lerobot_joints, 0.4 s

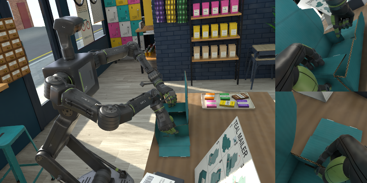R joints 70 22 -86 86 40 -92 161, 583 -99 857, 46 32 -83, 13 -95 -29, 0, tips 15 38 123, 18 49 122, 6 45 62, -11 43 56, -22 41 51. L joints 94 50 -124 102 58 3 27, 522 118 893, 26 -34 -90, -53 73 -43, 44, tips 15 -19 124, 21 -75 125, 4 -81 125, -12 -79 122, -28 -76 109. Torso joints 411. Base. Camera 662 -1068 1523, -24 89 -40, 97 21 -12
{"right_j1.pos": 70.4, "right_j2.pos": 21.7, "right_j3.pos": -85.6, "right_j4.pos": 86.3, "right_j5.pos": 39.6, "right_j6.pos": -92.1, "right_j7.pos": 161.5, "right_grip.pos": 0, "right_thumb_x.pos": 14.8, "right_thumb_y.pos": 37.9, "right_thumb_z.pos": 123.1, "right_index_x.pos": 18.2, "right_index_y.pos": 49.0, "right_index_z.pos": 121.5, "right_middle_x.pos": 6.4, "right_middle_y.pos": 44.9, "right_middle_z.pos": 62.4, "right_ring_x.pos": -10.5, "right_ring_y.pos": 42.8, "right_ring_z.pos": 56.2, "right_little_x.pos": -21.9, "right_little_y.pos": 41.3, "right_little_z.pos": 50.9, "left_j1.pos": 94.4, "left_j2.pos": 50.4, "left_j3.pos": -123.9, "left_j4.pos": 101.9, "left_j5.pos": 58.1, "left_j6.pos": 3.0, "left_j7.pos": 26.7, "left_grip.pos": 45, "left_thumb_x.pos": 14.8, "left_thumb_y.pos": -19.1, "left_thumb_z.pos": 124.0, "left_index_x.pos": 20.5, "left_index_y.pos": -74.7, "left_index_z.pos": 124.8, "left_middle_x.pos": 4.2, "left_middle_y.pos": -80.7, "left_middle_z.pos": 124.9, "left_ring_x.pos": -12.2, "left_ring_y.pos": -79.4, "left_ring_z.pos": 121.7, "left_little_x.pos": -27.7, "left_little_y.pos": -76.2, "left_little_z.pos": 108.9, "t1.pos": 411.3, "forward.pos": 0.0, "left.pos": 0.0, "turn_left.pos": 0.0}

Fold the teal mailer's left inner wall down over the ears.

{"right_j1.pos": 69.9, "right_j2.pos": 21.3, "right_j3.pos": -85.9, "right_j4.pos": 85.3, "right_j5.pos": 39.6, "right_j6.pos": -91.3, "right_j7.pos": 161.1, "right_grip.pos": 0, "right_thumb_x.pos": 18.8, "right_thumb_y.pos": 67.6, "right_thumb_z.pos": 108.8, "right_index_x.pos": 21.1, "right_index_y.pos": 29.1, "right_index_z.pos": 110.5, "right_middle_x.pos": 6.3, "right_middle_y.pos": 44.9, "right_middle_z.pos": 63.2, "right_ring_x.pos": -10.7, "right_ring_y.pos": 43.1, "right_ring_z.pos": 56.1, "right_little_x.pos": -21.5, "right_little_y.pos": 41.3, "right_little_z.pos": 50.8, "left_j1.pos": 108.1, "left_j2.pos": 36.5, "left_j3.pos": -145.7, "left_j4.pos": 93.7, "left_j5.pos": 47.4, "left_j6.pos": 17.3, "left_j7.pos": 47.0, "left_grip.pos": 28, "left_thumb_x.pos": 15.8, "left_thumb_y.pos": -25.2, "left_thumb_z.pos": 123.2, "left_index_x.pos": 20.5, "left_index_y.pos": -73.6, "left_index_z.pos": 124.4, "left_middle_x.pos": 4.2, "left_middle_y.pos": -78.6, "left_middle_z.pos": 124.8, "left_ring_x.pos": -12.5, "left_ring_y.pos": -77.9, "left_ring_z.pos": 121.6, "left_little_x.pos": -27.6, "left_little_y.pos": -75.6, "left_little_z.pos": 108.9, "t1.pos": 411.9, "forward.pos": 0.0, "left.pos": 0.1, "turn_left.pos": 0.0}
